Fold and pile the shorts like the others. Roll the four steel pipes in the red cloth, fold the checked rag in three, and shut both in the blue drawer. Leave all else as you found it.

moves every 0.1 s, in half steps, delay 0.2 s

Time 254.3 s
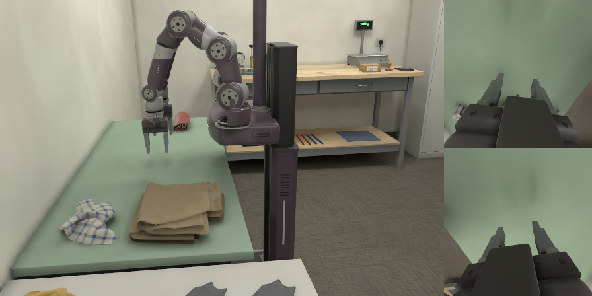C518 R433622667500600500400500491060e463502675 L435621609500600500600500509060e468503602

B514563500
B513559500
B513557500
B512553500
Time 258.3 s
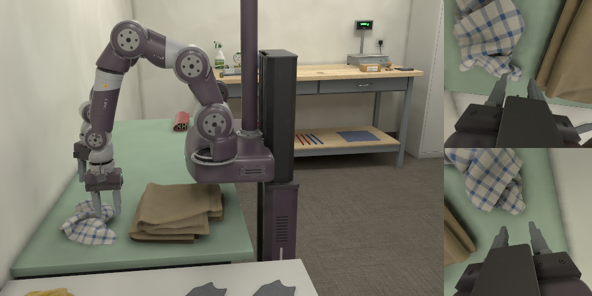C518 R390625549489599493402490514046e438517576 L417630503500600500600500508045e446509506

R465502455496508505497 L498504483
R467502459496508505500 L500504487
R473502465496508505500 L501502493
R478502471496506505500
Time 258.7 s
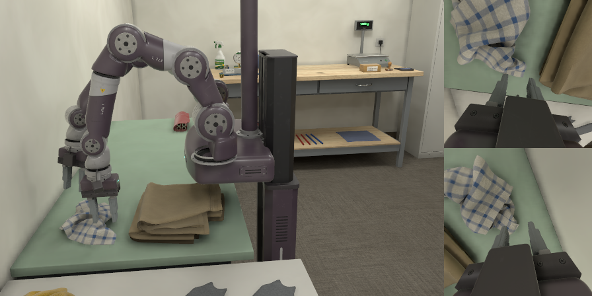C518 R382626537486599491403488521043e434524570 L417632498500600501600500508042e445511503

R483500475497504504497 L501498502498500501497
R487498484 L501498502500500500497
R493498490499502503500
hold
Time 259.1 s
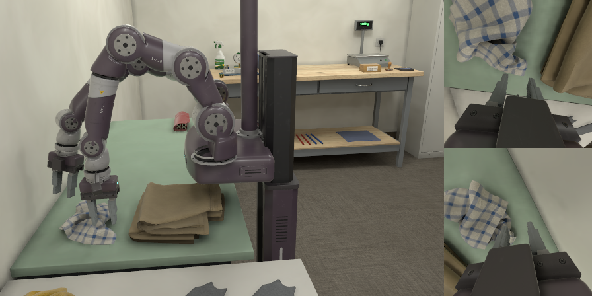C518 R376627530483598490405486526040e433529567 L416632497500600500600500508042e444512502

hold
hold
hold
R501498502
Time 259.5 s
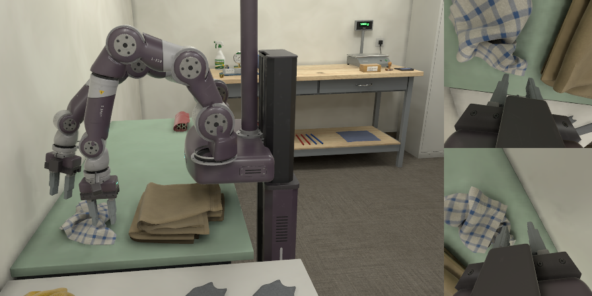C518 R375627529482598490405485527040e432530566 L416632497500600500600500508039e444512502

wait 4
R502498504 L504498503
hold
L502496504
hold
hold
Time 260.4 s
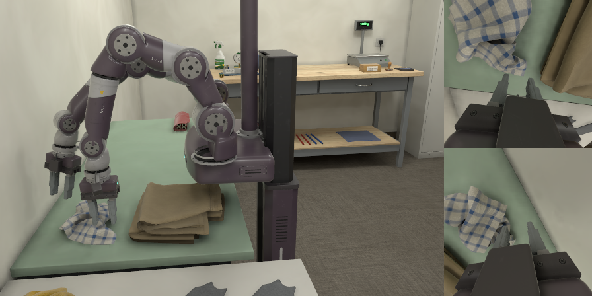C518 R375627529482598490405485527040e432530566 L417632497500600500600500508039e444512502

hold
R504496507 L503500501498496501500
R506496511 L503500501498492501500
R509496518499502498500 L502500504500484500500
R513496525501502497500 L502500504500478500500
